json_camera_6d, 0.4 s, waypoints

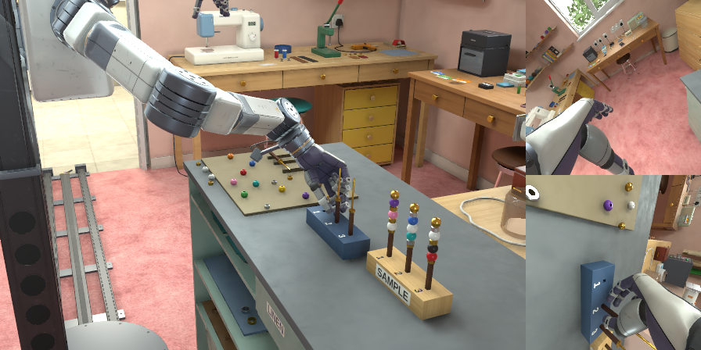R 151 71 1233, 29 87 -41, 68 12 73, 22, tips 15 28 125, 24 65 125, 6 65 125, -10 40 66, -21 39 59. L -164 -511 1834, 0 93 37, -79 22 -57, 96, tips 15 12 123, 21 -106 124, 4 -106 125, -13 -107 122, -28 -104 102. Base. Camera 591, 0 -93 -37
{"right": {"position": [0.151, 0.071, 1.233], "rotation": [-0.677, 0.485, 0.553, 0.677, 0.116, 0.726], "gripper": 0.022, "thumb": [0.015, 0.028, 0.125], "index": [0.024, 0.065, 0.125], "middle": [0.006, 0.065, 0.125], "ring": [-0.010, 0.040, 0.066], "little": [-0.021, 0.039, 0.059]}, "left": {"position": [-0.164, -0.511, 1.834], "rotation": [0.610, 0.294, -0.736, -0.792, 0.224, -0.568], "gripper": 0.096, "thumb": [0.015, 0.012, 0.123], "index": [0.021, -0.106, 0.124], "middle": [0.004, -0.106, 0.125], "ring": [-0.013, -0.107, 0.122], "little": [-0.028, -0.104, 0.102]}, "base": [0.000, 0.000, 0.000]}

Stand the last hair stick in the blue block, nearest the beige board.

{"right": {"position": [0.110, -0.002, 1.356], "rotation": [-0.655, 0.222, 0.722, 0.741, 0.003, 0.671], "gripper": 0.022, "thumb": [0.015, 0.028, 0.125], "index": [0.023, 0.065, 0.126], "middle": [0.006, 0.066, 0.125], "ring": [-0.010, 0.040, 0.066], "little": [-0.021, 0.039, 0.059]}, "left": {"position": [-0.164, -0.511, 1.834], "rotation": [0.610, 0.294, -0.736, -0.792, 0.224, -0.568], "gripper": 0.096, "thumb": [0.015, 0.012, 0.123], "index": [0.021, -0.106, 0.124], "middle": [0.004, -0.106, 0.125], "ring": [-0.013, -0.107, 0.122], "little": [-0.028, -0.104, 0.102]}, "base": [0.000, 0.000, 0.000]}
